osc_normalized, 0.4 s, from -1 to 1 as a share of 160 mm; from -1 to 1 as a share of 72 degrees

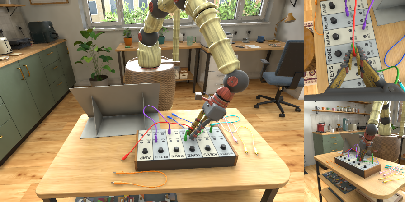R 635 169 92, -6 -47 -88, -99 13 0, 10. Base. Camera 1210 -8 576, -88 1 -48, 3 100 -4

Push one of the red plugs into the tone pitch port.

[0.004, 0.004, -0.027, -0.013, -0.003, -0.001, 0.99, 0.000, 0.000, 0.000]
